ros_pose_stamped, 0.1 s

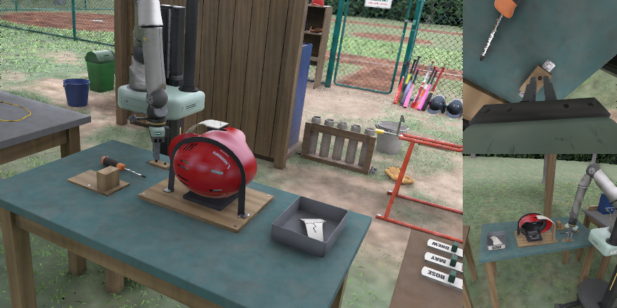R 298 262 37, 0 1 -100, -73 -69 0, 15. Base. Camera 1495 1186 656, -83 -42 -37, -48 87 8
pose: {position: {x: 0.2976, y: 0.2622, z: 0.0370}, orientation: {x: -0.919, y: 0.394, z: 0.002, w: 0.003}}
gripper: {position: 0.0146}
base: {forward: 0.0000, left: 0.0000, turn_left: 0.000}

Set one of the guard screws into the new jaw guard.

pose: {position: {x: 0.2976, y: 0.2622, z: 0.0300}, orientation: {x: -0.919, y: 0.395, z: 0.002, w: 0.004}}
base: {forward: 0.0000, left: 0.0001, turn_left: 0.000}
